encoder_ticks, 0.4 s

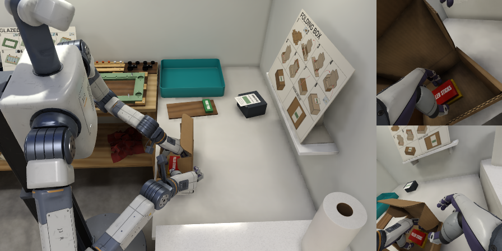R joints -3 47 -27 129 39 -38 71, 423 -92 977, 3 82 -57, 99 -8 -7, 67, tips 15 6 125, 24 88 125, 7 88 126, -10 40 66, -22 39 59. L joints 6 26 -49 119 -4 -75 46, 402 69 838, 0 0 -100, -98 18 0, 55, tips 15 -12 124, 24 -82 126, 6 -82 125, -10 -40 63, -22 -39 56. Torso joints 795. Base. Camera 328 -779 1854, 11 72 -68, 99 -15 1
2017,2580,1742,3513,2486,1616,2860,67,15,6,125,24,88,125,7,88,126,-10,40,66,-22,39,59,2119,2343,1488,3398,2001,1190,2572,55,15,-12,124,24,-82,126,6,-82,125,-10,-40,63,-22,-39,56,795,0,0,2048

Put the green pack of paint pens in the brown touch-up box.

2018,2580,1742,3512,2487,1616,2860,67,15,6,125,24,88,125,7,88,126,-10,41,65,-21,39,59,2162,2331,1518,3491,2065,1045,2536,55,15,-12,124,24,-83,126,6,-83,125,-10,-40,66,-21,-40,58,795,0,0,2048
